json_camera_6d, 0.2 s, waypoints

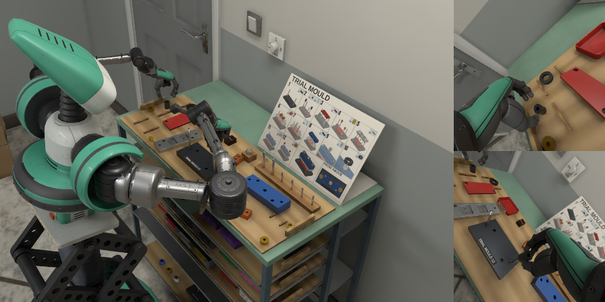R -44 -21 1638, 1 79 62, 46 -55 70, 15, tips 15 33 124, 24 63 125, 6 61 125, -10 42 56, -22 42 51. L -249 -232 2033, 0 80 60, -85 32 -43, 40, tips 15 -19 124, 24 -74 125, 6 -74 125, -10 -40 66, -22 -39 60. Base. Camera 1121, 0 -79 -61
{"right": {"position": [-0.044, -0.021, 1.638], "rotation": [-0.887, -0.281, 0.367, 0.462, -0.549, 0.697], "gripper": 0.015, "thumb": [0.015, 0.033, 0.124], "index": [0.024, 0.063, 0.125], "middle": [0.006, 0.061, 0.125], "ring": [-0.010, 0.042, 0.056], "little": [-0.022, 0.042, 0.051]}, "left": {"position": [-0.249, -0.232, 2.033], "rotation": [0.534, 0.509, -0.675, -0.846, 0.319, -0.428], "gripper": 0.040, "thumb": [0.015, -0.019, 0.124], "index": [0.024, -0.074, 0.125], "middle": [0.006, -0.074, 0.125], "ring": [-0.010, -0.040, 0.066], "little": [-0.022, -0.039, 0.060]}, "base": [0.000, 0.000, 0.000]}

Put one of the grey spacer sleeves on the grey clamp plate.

{"right": {"position": [-0.044, -0.004, 1.650], "rotation": [-0.887, -0.280, 0.367, 0.462, -0.549, 0.697], "gripper": 0.001, "thumb": [0.016, 0.048, 0.119], "index": [0.022, 0.055, 0.122], "middle": [0.006, 0.054, 0.122], "ring": [-0.011, 0.042, 0.057], "little": [-0.021, 0.040, 0.053]}, "left": {"position": [-0.249, -0.232, 2.033], "rotation": [0.539, 0.509, -0.671, -0.842, 0.320, -0.435], "gripper": 0.040, "thumb": [0.015, -0.019, 0.124], "index": [0.024, -0.074, 0.125], "middle": [0.006, -0.074, 0.125], "ring": [-0.010, -0.040, 0.065], "little": [-0.021, -0.039, 0.059]}, "base": [0.000, 0.000, 0.000]}
